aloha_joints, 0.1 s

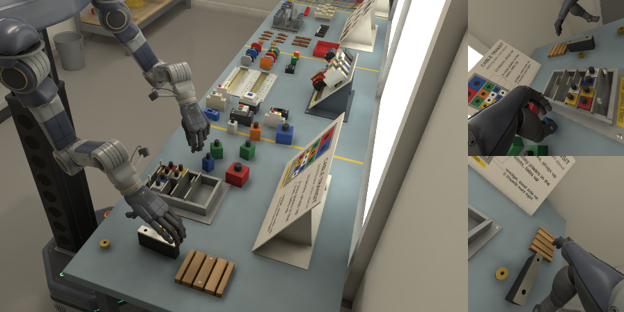R joints -15 16 38 106 -2 -83 -22, 480 -314 97, -1 -9 -100, 100 -10 0, 96, tips 15 -36 106, 21 130 107, 4 130 108, -12 131 105, -31 124 85. L joints 45 30 -77 111 28 -75 5, 436 42 111, 3 -2 -100, -77 64 -4, 21, tips 15 -29 124, 24 -65 126, 7 -64 125, -10 -41 63, -22 -40 57. Torso joints 637. Base. Camera 877 -953 960, -22 74 -63, 95 32 5
[0.787, 0.515, -1.349, 1.937, 0.493, -1.314, 0.079, 0.22, 0.015, -0.029, 0.124, 0.024, -0.065, 0.126, 0.007, -0.064, 0.125, -0.010, -0.041, 0.063, -0.022, -0.040, 0.057, -0.266, 0.279, 0.666, 1.858, -0.035, -1.442, -0.378, 1.00, 0.015, -0.036, 0.106, 0.021, 0.130, 0.107, 0.004, 0.130, 0.108, -0.012, 0.131, 0.105, -0.031, 0.124, 0.085, 0.637, 0.000, 0.000, 0.000]

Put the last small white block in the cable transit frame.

[0.967, 0.570, -1.334, 1.896, 0.741, -1.308, -0.213, 0.22, 0.015, -0.028, 0.124, 0.024, -0.065, 0.126, 0.007, -0.064, 0.125, -0.010, -0.041, 0.064, -0.022, -0.040, 0.057, -0.266, 0.280, 0.666, 1.857, -0.036, -1.441, -0.378, 1.00, 0.015, -0.036, 0.107, 0.021, 0.129, 0.107, 0.004, 0.130, 0.108, -0.012, 0.131, 0.105, -0.031, 0.124, 0.084, 0.638, 0.000, 0.000, 0.000]
